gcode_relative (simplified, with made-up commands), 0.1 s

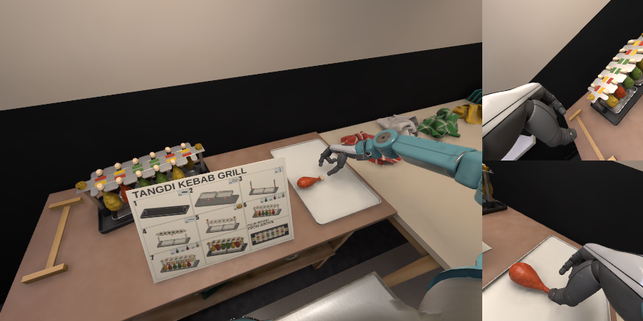R 478 -504 77, -1 34 -94, 100 3 0, 20, tips 15 22 124, 15 72 126, 6 44 74. L 489 372 334, 0 0 -100, -100 0 0, 20, tips 15 -22 124, 15 -71 126, 6 -43 74. Base. Head -20 46. Camera 118 -27 629, 66 -24 -71, -34 -94 0

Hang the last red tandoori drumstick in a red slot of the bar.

T1 G91 G1 X-0.6 Y0.2 Z-11.6 A0.0 B0.0 C0.0 S20.3
T2 G91 G1 X0.0 Y0.0 Z0.0 A0.0 B0.0 C0.0 S20.5
